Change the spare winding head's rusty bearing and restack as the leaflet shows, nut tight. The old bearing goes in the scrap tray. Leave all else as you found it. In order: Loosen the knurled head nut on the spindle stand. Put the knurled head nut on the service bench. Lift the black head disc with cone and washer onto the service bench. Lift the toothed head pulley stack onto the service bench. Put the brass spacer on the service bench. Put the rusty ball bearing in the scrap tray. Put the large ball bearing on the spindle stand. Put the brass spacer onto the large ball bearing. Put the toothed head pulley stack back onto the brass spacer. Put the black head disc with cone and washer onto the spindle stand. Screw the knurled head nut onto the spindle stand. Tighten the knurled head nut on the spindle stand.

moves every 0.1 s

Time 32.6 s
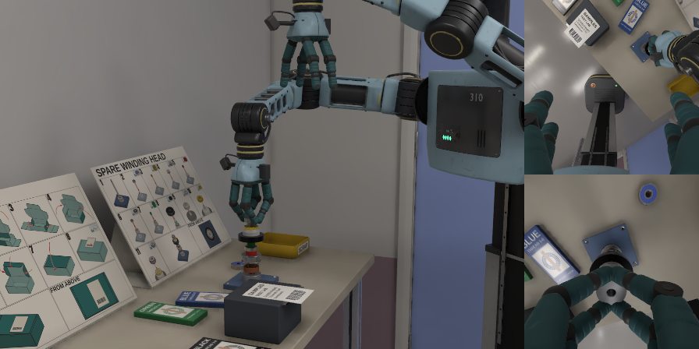C510 R492591613500600500560500580000t519496629i519505630m481506629r481494630e526523680 L521516586500600500457500590112t519566631i519434631m481434631r481566631e588490562

R502498499500422500500
R502498499500422500500
R502498499500422500500
R502498500500423500500
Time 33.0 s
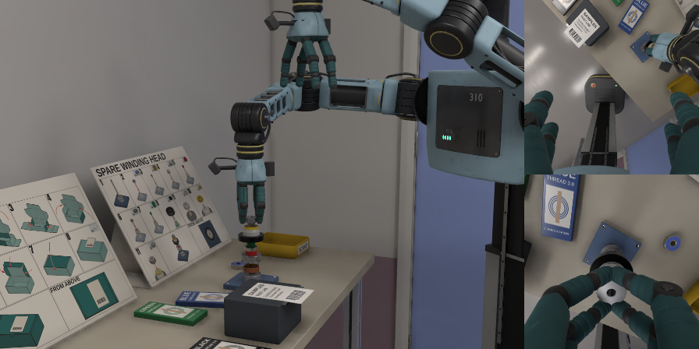C510 R492591613500600500478500597000t519496629i519505630m481506629r481494630e526524680 L521516586500600500457500590112t519566631i519434631m481434631r481566631e588490562

R502498500499423500500e500500500
R502498500499423500500
R502498500499422500500
R502498500500422500500
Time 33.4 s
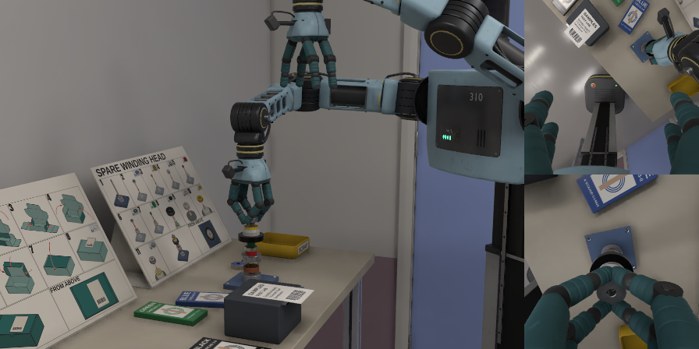C510 R492590612500600500411501546000t519496629i519505630m481506629r481494630e526524680 L521516586500600500457500590112t519566631i519434631m481434631r481566631e588490562

R502498500500422500500
R502498500500423500500
R502498500500423500500
R502498500500423500500e500499498
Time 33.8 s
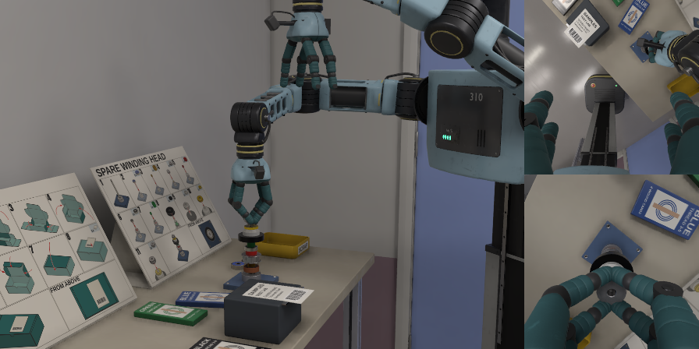C510 R492590612500600500407500463000t519496629i519505630m481506629r481494630e526525681 L521516586500600500457500590112t519566631i519434631m481434631r481566631e588490562

R502498500500426500500
R502498500500446500500
hold
hold
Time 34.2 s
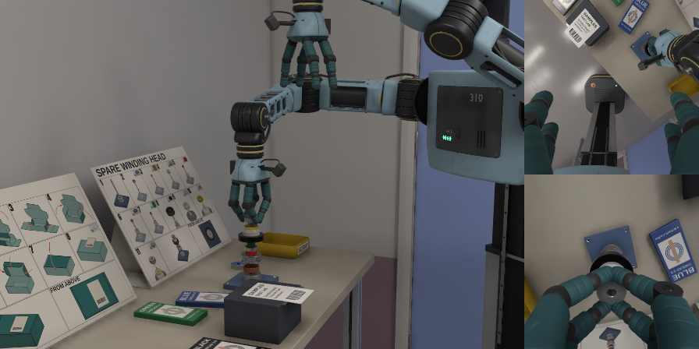C510 R492590612500600500442500419000t519496629i519505630m481506629r481494630e526525680 L521516586500600500457500590112t519566631i519434631m481434631r481566631e588490562

R502498500500496500500
hold
hold
hold
R502498500500503500500t499505497i500489494m500491495r500512493
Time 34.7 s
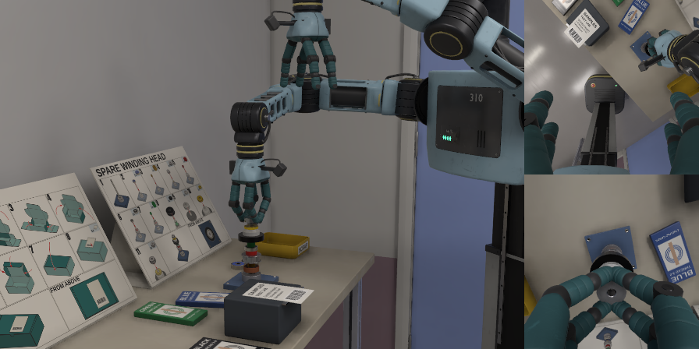C510 R492590612500600500443500418000t519496629i519505630m481506629r481494630e526525680 L521516586500600500457500590112t519566631i519434631m481434631r481566631e588490562

R502498500500509500500t499498500i500498498m500499499r500502498
R502497500500529500500t499489501i500509500m500509501r500491500
R502496500500551500500t500487502i500513501m500512502r500488501
R502496500500567500500t500487501i500514501m500512501r500487501
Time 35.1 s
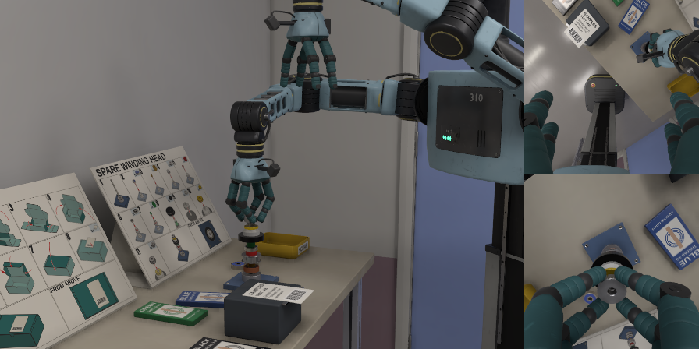C510 R492590613501600500418500443012t519485631i519513630m481514631r481486630e526525681 L521515586500600500457500590112t519566631i519434631m481434631r481566631e588490562

R502497500500575500500t500493501i500512502m500509501r500489501
R501499499500577500500t500498500i500505500m500503500r500495500e500496498
R501499499500578500500i500501500r500499500
R501499499500578500500i500498500m500499500r500502500
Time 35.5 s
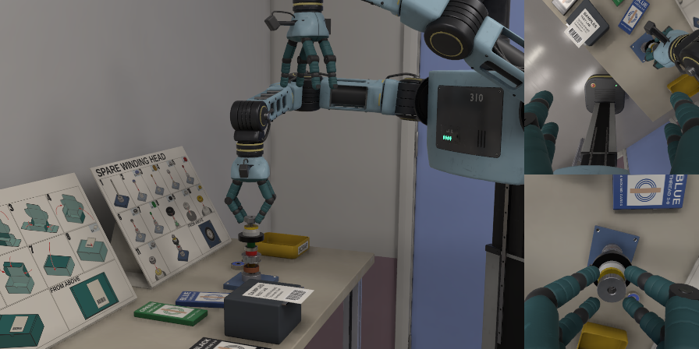C510 R492589612501600500403501525023t519481631i519520631m481519631r481480631e526524680 L521516586500600500457500590112t519566631i519434631m481434631r481566631e588490562

R502499500501579500500
R502499500501579500500
R502499500501579501500
R502499499500578501500
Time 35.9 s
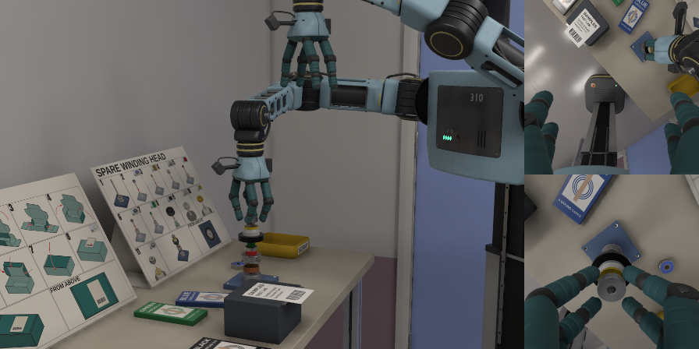C510 R492589613500600500457500590021t519481631i519519631m481519631r481481631e526524680 L521516586500600500457500590112t519566631i519434631m481434631r481566631e588490562

R502499499500578501500e500495498
R502499500500578500500
R502499500500579500500
R501499500500579500500
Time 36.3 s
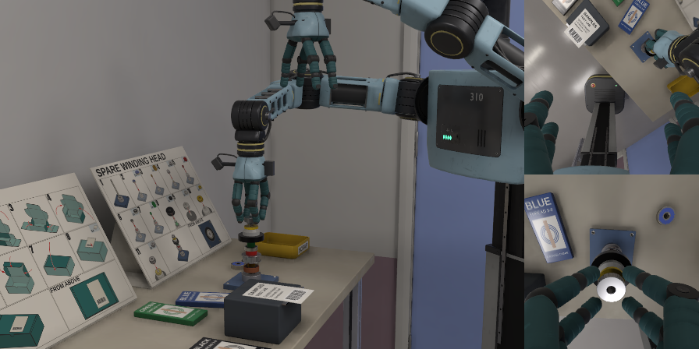C510 R492589613500600500542500591021t519481631i519519631m481519631r481482631e526523680 L521516586500600500457500590112t519566631i519434631m481434631r481566631e588490562

R501499499500579500500
R501499499500578500500
R502499499500578500500e500496497
R502499500500578500500
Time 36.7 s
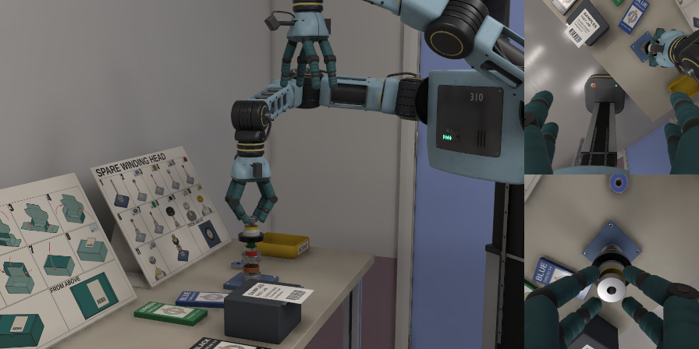C510 R492589612500600500597500526021t519481631i519519631m481519631r481482631e526522680 L521516586500600500457500590112t519566631i519434631m481434631r481566631e588490562

R502499500500579500500
R502499500500579500500
R501499499500579500500
R501499499500578500500
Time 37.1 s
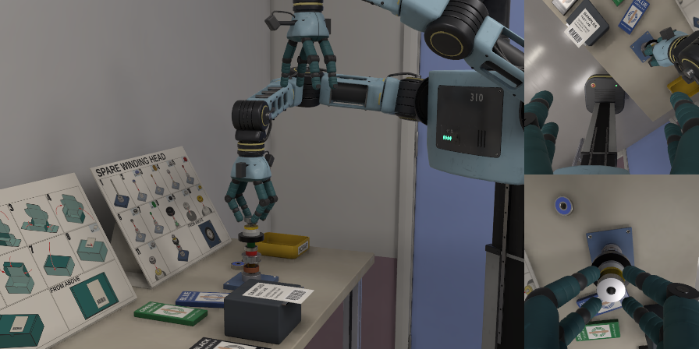C510 R492589612499600500581500442021t519481631i519519631m481519631r481482631e526521680 L521516586500600500457500590112t519566631i519434631m481434631r481566631e588490562

R501499500500578499500e500496497
R502499500500578499500
R502500500500575500500
R502499500500554500500
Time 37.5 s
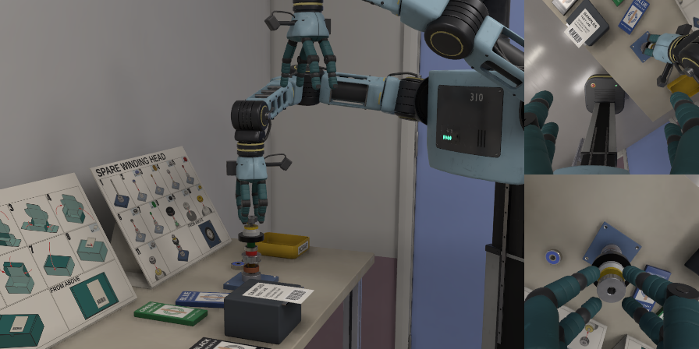C510 R492589612500600500510500400021t519481631i519519631m481519631r481482631e527520680 L521516586500600500457500590112t519566631i519434631m481434631r481566631e588490562

R501499500500531500500
hold
hold
hold
